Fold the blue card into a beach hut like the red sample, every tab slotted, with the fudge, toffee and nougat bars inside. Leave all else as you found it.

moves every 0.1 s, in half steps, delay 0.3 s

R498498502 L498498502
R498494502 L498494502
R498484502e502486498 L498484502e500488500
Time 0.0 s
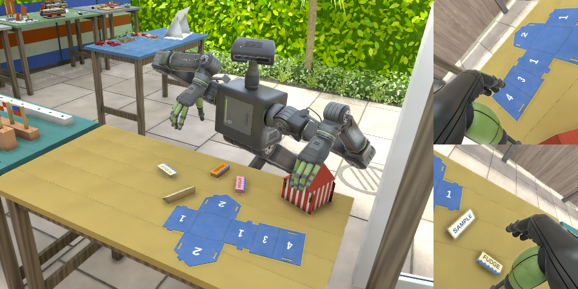C527 R481639562499600500430499428096t515488623i521606624m504606625r487607622l472604602e449604637 L576652497500600499570501572096t515512623i521394624m504394625r487393622l472396602e637656547

R500472502e502470498 L500470502e500472502
R500460502e502458498 L500456502e500460502
R498450502e504454497 L498448502e500454498
R498442502e506452497 L498442502e497450496
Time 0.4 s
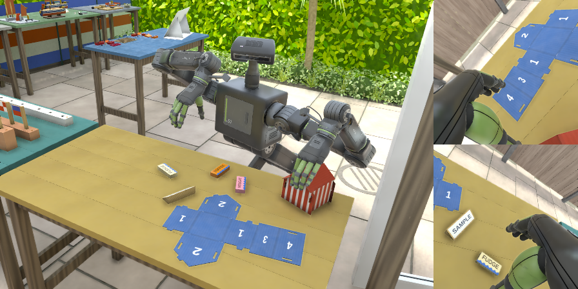C527 R481636562499600500430499428096t515488623i521606624m504606625r487607622l472604602e449603637 L575650498500600499570501572096t515512623i521394624m504394625r487393622l472396602e637655546

R500448502e504454497 L498448502e500454498
R500454502e504456497 L500454502e500458500
R498460502e502458498 L500458502e502460502
R498462502e500460498 L498460502e502462502
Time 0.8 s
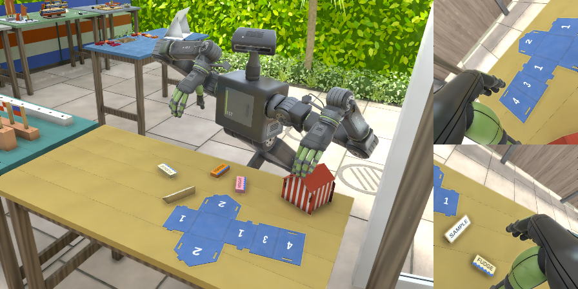C527 R481626562499600500430499429096t515488623i521606624m504606625r487607622l472604602e449594637 L575639498500600499570501572096t515512623i521394624m504394625r487393622l472396602e637645546

R498458502e502458498 L498456502e500460500
R498454502e502456498 L498454502e500458500
R500454502e502456498 L500454502e500458500
R500456502e502456498 L500456502e500458502
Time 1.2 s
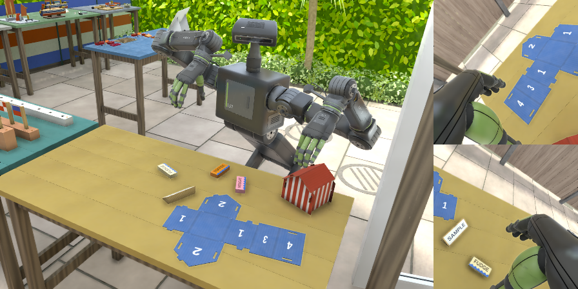C527 R481617562499600500430499428096t515488623i521606624m504606625r487607622l472604602e449585637 L575630498500600499570501572096t515512623i521394624m504394625r487393622l472396602e637636546

R501458504e502458498 L500458502e502460502
R499466504e500462498 L498464502e502466502
R499478504e498472498 L499476504e503478504
R498490502
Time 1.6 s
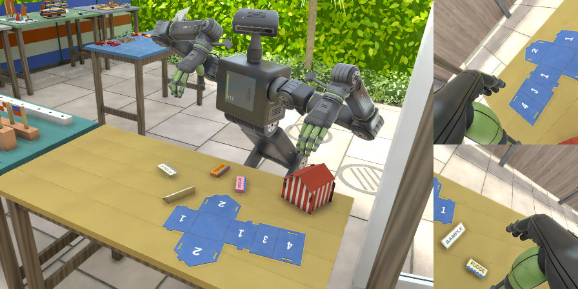C527 R481607562499600500430499428096t515488623i521606624m504606625r487607622l472604602e449575637 L576621497500600499570501572096t515512623i521394624m504394625r487393622l472396602e637626546

hold
hold
hold
R501496504
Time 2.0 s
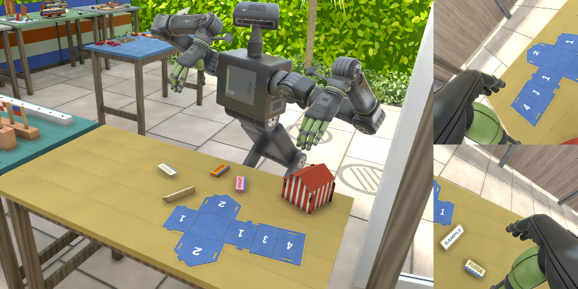C527 R481604562499600500430499428096t515488623i521606624m504606625r487607622l472604602e449569637 L575617497500600499570501572096t515512623i521394624m504394625r487393622l472396602e637621547

hold
L498498502
L496500503
L494502503500502500500
L492504503500504500500
L490508501500504502500
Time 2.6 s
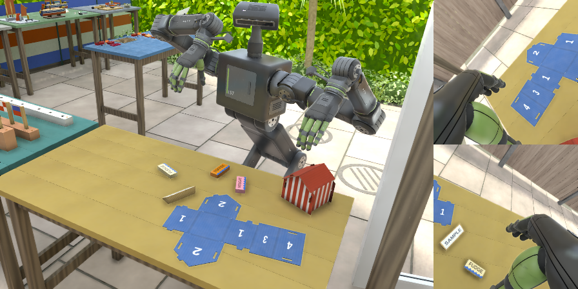C527 R481604562499600500430499428096t515488623i521606624m504606625r487607622l472604602e449570637 L575618497500600499570501572096t515512623i521394624m504394625r487393622l472396602e637621547

L486512502500504502500e495512497
L482514503500506502500e493514495
L480514503500506502500e493512495
L477516505500508502500
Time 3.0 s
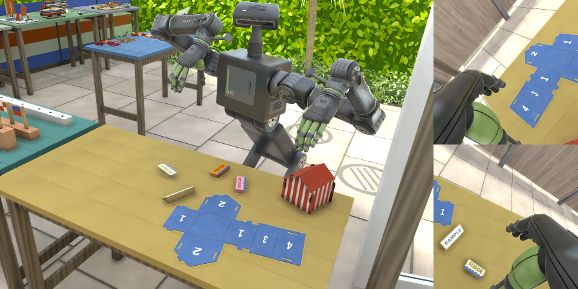C527 R481604562499600500430499428096t515488623i521606624m504606625r487607622l472604602e449569637 L574619497499600500571501570096t515512623i521394624m504394625r487393622l472396602e637621547

L473522506500508502500
L471524506500510502500e493516497
L467524509501512504500e489518494
L461524510499512504500e489518494
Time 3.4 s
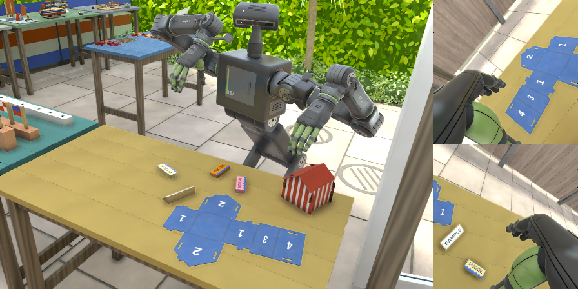C527 R481604562499600500430499428096t515488623i521606624m504606625r487607622l472604602e449570637 L570623497498600500575501567096t515512623i521394624m504394625r487393622l472396602e636624546

L457528512501512504500e489518494
L454528515501514504500e487518492
L450528517501516506500e487518492
L446528520499518506500e484518490
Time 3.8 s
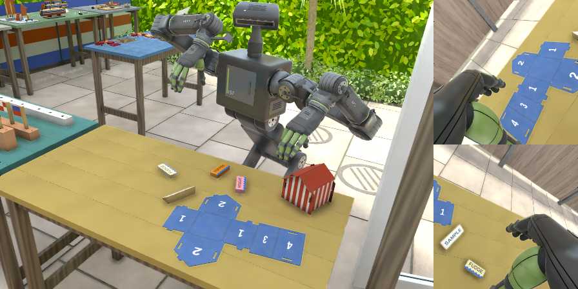C527 R481604562499600500430499428096t515488623i521606624m504606625r487607622l472604602e449569637 L563629499497600501580502560096t515512623i521394624m504394625r487393622l472396602e634626545

L443528524499520506500e480522489
L440528529501520506500e478520487
L438526531501520506500e480514487
L435528538499522506500e476516485
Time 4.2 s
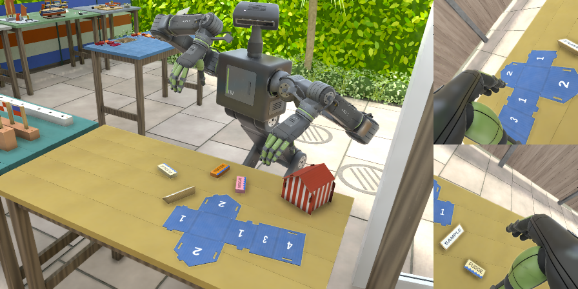C527 R481604562499600500430500429096t515488623i521606624m504606625r487607622l472604602e449570637 L552636501493600502586505551096t515512623i521394624m504394625r487393622l472396602e631629543

L433526542499524506500e476516485
L434524546499524506500e473512484
L433522550499524506500e473508484
L433522554499524506500e473506484
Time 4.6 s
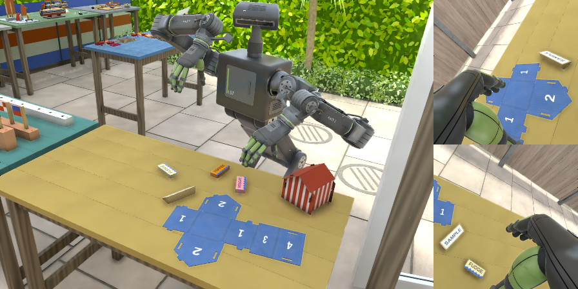C527 R481604562499600500430500428096t515488623i521606624m504606625r487607622l472604602e449569637 L539642508490599503593508537096t515512623i521394624m504394625r487393622l472396602e627632540

L436520558499526506500e475500483
L440520563499528506500e475496483
L445520565499526504500e471492482
L449520566499526504500e471490482
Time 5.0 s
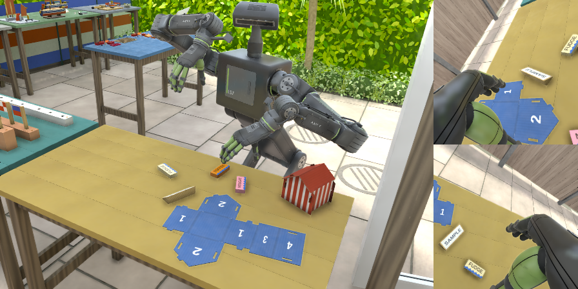C527 R481604562499600500430499428096t515488623i521606624m504606625r487607622l472604602e449569637 L524648517487599505597512520096t515512623i521394624m504394625r487393622l472396602e620634536

L453518567497526505500e469486482
L459518569496526503500e469482482
L465520568498524500500e473484484
L473522565498524500500e474482486
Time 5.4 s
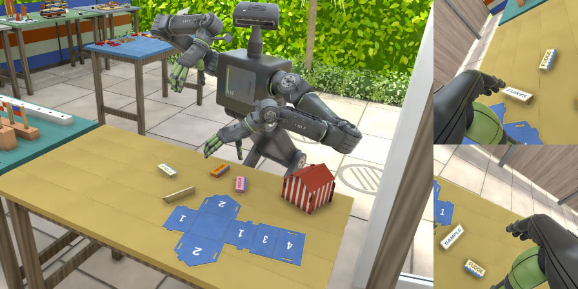C527 R481604562499600500430499428096t515488623i521606624m504606625r487607622l472604602e449569637 L512653531485599506599515500096t515512623i521394624m504394625r487393622l472396602e614633532

L479522564496524501500e472476486
L484522559496522501500e476474487
L490522554496520499500e476476489
L495522551497520496500e478474489
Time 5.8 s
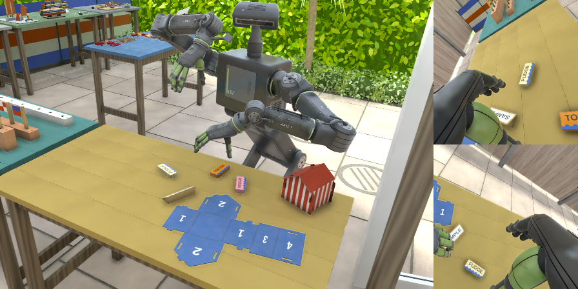C527 R481604562499600500430499428096t515488623i521606624m504606625r487607622l472604602e449569637 L504658544486599507597516481096t515512623i521394624m504394625r487393622l472396602e607629528

L499522547497518496500e478468489
L504522542495516497500e481470493
L507522537495516497500e483472494
L511522533497514496500e487466494
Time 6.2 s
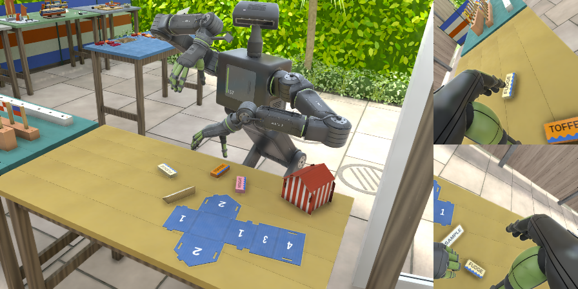C527 R481604562499600500430499428096t515488623i521606624m504606625r487607622l472604602e449569637 L502663556488599506593514466096t515512623i521394624m504394625r487393622l472396602e602624525

L514522528497512494500e487468494
L516518524495510495500e490472497
Re500492498 L515516520495510495500e490472497
L516518516497508496500e490474501
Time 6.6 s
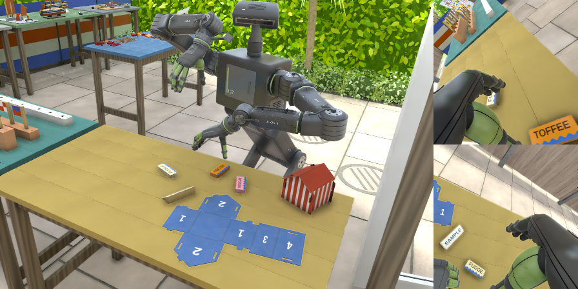C527 R481604562499600500430500429096t515488623i521606624m504606625r487607622l472604602e449569637 L503668563491599505589510455096t515512623i521394624m504394625r487393622l472396602e598617524

L516518514497506496500e492478501
L518512512497506494500e492480501
L515508508e496476501
L515512506497504496500e498480500
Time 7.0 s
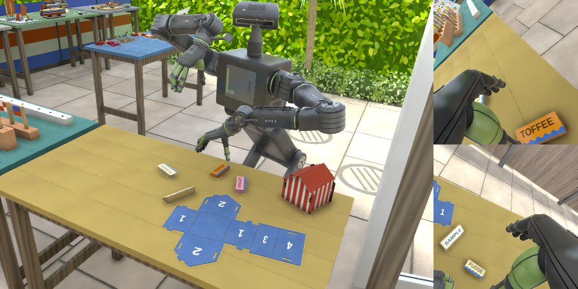C527 R481604562499600500430499428096t515488623i521606624m504606625r487607622l472604602e449570637 L506672567495600503586506449096t515512623i521394624m504394625r487393622l472396602e596611523

L513508504497504496500e498482500
L511506504e494486503
L509504505498502498500e500488500
L507502505e500492500
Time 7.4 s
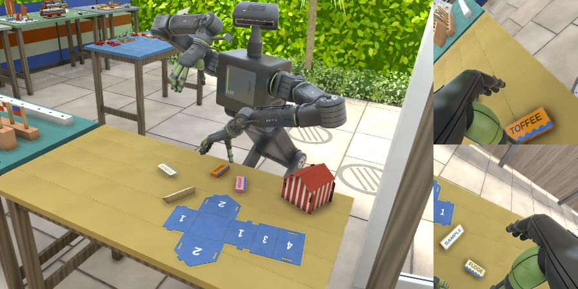C527 R481604562499600500430499428096t515488623i521606624m504606625r487607622l472604602e449569637 L510676568498600501584503446096t515512623i521394624m504394625r487393622l472396602e595606524

L505502503500500498500
L502502502500500498500
hold
hold
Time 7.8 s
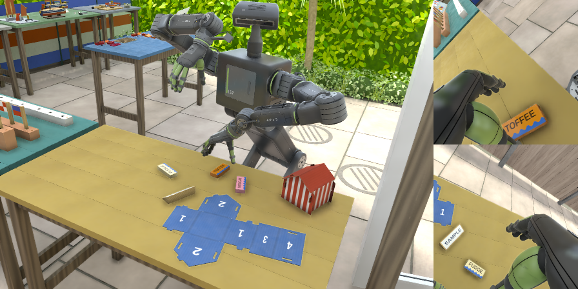C527 R481604562499600500430499428096t515488623i521606624m504606625r487607622l472604602e449569637 L512677569499600500583501444096t515512623i521394624m504394625r487393622l472396602e595604524

hold
hold
L501496504
L501496506
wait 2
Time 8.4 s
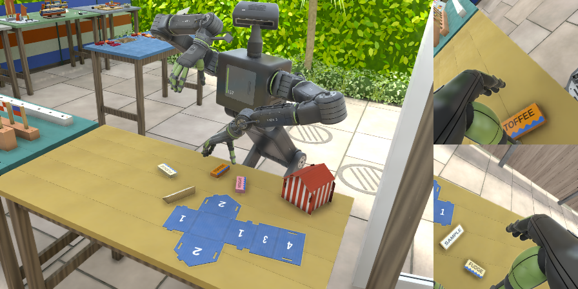C527 R481604562499600500430500428096t515488623i521606624m504606625r487607622l472604602e449569637 L512677569500600500583500444096t515512623i521394624m504394625r487393622l472396602e594604524

L503526495500498500500t500498501i500502501m500502500r500502500l500502501
L506554489t500489501i500512501m500512500r500512500l500509505
L506558489500498500500t500489501r500512500e502542498
L503548495t500487500i500512500m500512500r500512500l501507503e498540498
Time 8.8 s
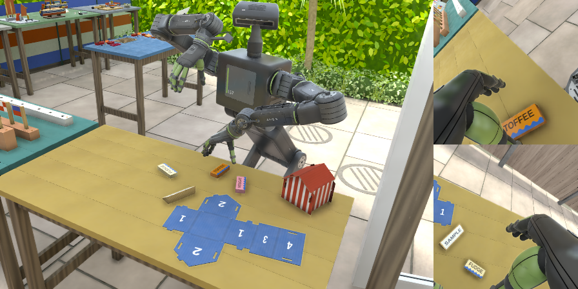C527 R481604562499600500430499428096t515488623i521606624m504606625r487607622l472604602e449569637 L512677569500600500583500444096t515512623i521394624m504394625r487393622l472396602e595603524

L500528500t500488500i500511500m500512500r500512500l501511503e496522499
L499510504t500487500i500512500m500512500r500512500l500512502
Lt500493500i500505500m500510500r500510500l499505501
Lt500495500i500504500m500505500r500505500
